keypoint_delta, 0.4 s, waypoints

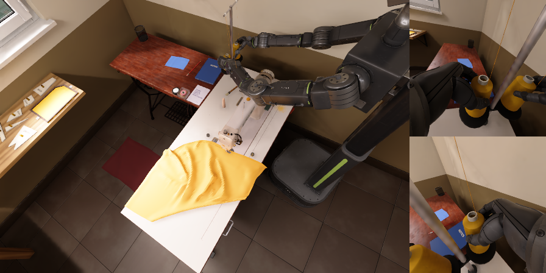R 77 985 1133, -76 64 -3, -6 -1 100, 41, tips 13 12 105, 17 65 105, 3 66 105, -9 64 102, -23 61 92. L 14 985 1039, 32 63 71, 91 1 -42, 41, tips 13 -12 104, 18 -65 105, 3 -66 106, -10 -64 102, -23 -61 92. Base. Camera 1945, -11 88 46, 99 12 0

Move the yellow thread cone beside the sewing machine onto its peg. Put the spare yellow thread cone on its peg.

R500504500499500514501501484t501523495i500488498m500493499r499497500l500500500 L500505500486500506513500494t501477495i500513498m500508498r500503499 B500500500
